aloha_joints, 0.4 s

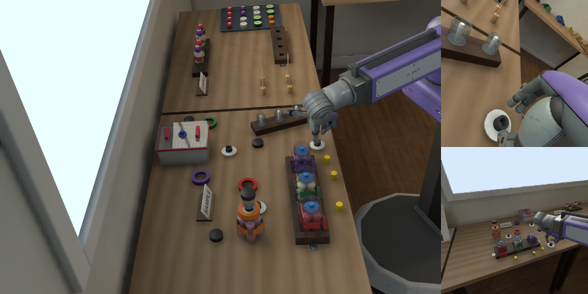R joints -5 83 17 -26 -110 133, 478 -52 46, -1 0 -100, -67 -74 1, 36, tips 15 22 122, 23 73 123, 6 73 123, -8 31 78, -18 32 70. Torso joints 684. Base. Camera 1130 1054 1071, -21 -74 -64, -93 34 -9
[-0.082, 1.454, 0.017, -0.458, -1.925, 2.329, 0.39, 0.015, 0.022, 0.122, 0.023, 0.073, 0.123, 0.006, 0.073, 0.123, -0.008, 0.031, 0.078, -0.018, 0.032, 0.070, 0.684, 0.000, 0.000, 0.000]

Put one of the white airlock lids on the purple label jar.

[-0.080, 1.416, 0.021, -0.446, -1.886, 2.346, 0.13, 0.015, 0.035, 0.122, 0.023, 0.061, 0.122, 0.006, 0.059, 0.123, -0.008, 0.031, 0.078, -0.018, 0.032, 0.071, 0.684, 0.000, 0.000, 0.000]
